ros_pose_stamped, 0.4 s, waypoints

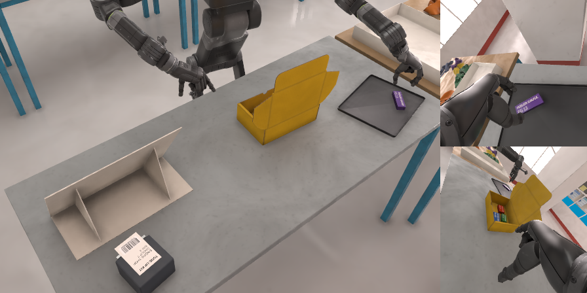R 403 -342 193, 7 16 -98, 41 89 18, 72, tips 15 -12 123, 16 106 124, 6 44 74, -10 40 67, -21 39 60. L 583 464 110, 0 -1 -100, -46 -89 1, 52, tips 15 -13 124, 23 -80 126, 6 -80 125, -10 -41 66, -21 -39 60. Base. Camera 1461 -743 1117, -62 29 -73, 41 91 1
right_pose: {position: {x: 0.4028, y: -0.3425, z: 0.1928}, orientation: {x: 0.212, y: 0.973, z: 0.087, w: 0.020}}
right_gripper: {position: 0.0716}
right_thumb: {thumb_x: 0.0150, thumb_y: -0.0121, thumb_z: 0.1230}
right_index: {index_x: 0.0157, index_y: 0.1055, index_z: 0.1238}
right_middle: {middle_x: 0.0065, middle_y: 0.0436, middle_z: 0.0741}
right_ring: {ring_x: -0.0103, ring_y: 0.0398, ring_z: 0.0666}
right_little: {little_x: -0.0215, little_y: 0.0393, little_z: 0.0600}
left_pose: {position: {x: 0.5830, y: 0.4643, z: 0.1099}, orientation: {x: 0.972, y: -0.236, z: -0.001, w: 0.004}}
left_gripper: {position: 0.0515}
left_thumb: {thumb_x: 0.0151, thumb_y: -0.0134, thumb_z: 0.1243}
left_index: {index_x: 0.0235, index_y: -0.0799, index_z: 0.1257}
left_middle: {middle_x: 0.0060, middle_y: -0.0798, middle_z: 0.1249}
left_ring: {ring_x: -0.0099, ring_y: -0.0406, ring_z: 0.0659}
left_little: {little_x: -0.0211, little_y: -0.0387, little_z: 0.0598}
base: {forward: 0.0000, left: 0.0000, turn_left: 0.000}

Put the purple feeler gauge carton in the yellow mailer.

right_pose: {position: {x: 0.4023, y: -0.3426, z: 0.1930}, orientation: {x: 0.211, y: 0.973, z: 0.087, w: 0.020}}
right_gripper: {position: 0.0712}
right_thumb: {thumb_x: 0.0151, thumb_y: -0.0121, thumb_z: 0.1230}
right_index: {index_x: 0.0157, index_y: 0.1055, index_z: 0.1239}
right_middle: {middle_x: 0.0065, middle_y: 0.0431, middle_z: 0.0741}
right_ring: {ring_x: -0.0104, ring_y: 0.0398, ring_z: 0.0665}
right_little: {little_x: -0.0212, little_y: 0.0394, little_z: 0.0601}
left_pose: {position: {x: 0.5875, y: 0.4708, z: 0.0822}, orientation: {x: 0.972, y: -0.237, z: -0.001, w: -0.002}}
left_gripper: {position: 0.0521}
left_thumb: {thumb_x: 0.0152, thumb_y: -0.0132, thumb_z: 0.1243}
left_index: {index_x: 0.0234, index_y: -0.0792, index_z: 0.1257}
left_little: {little_x: -0.0209, little_y: -0.0386, little_z: 0.0599}
